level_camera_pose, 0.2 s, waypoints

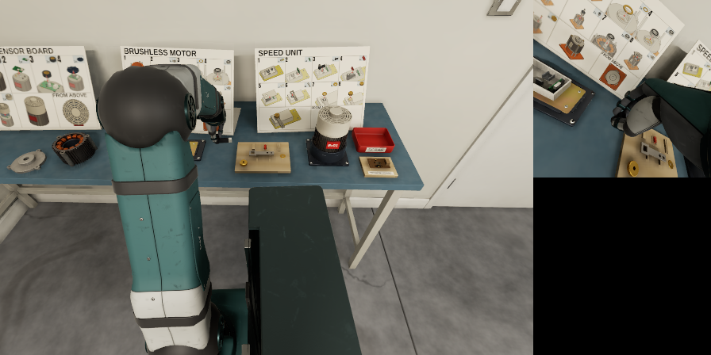R -171 548 678, -13 99 2, 13 0 99, 7, tips 15 36 123, 23 55 124, 5 61 124. Base. Head -92 48. Camera 641, 0 74 67, 100 0 0
R457637419487599502513500599007t500500500i500500500m500500500 B500500500 E500500

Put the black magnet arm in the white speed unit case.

R457637419487599502513500599000t502522491i498491496m500485493 B563499479 E501500
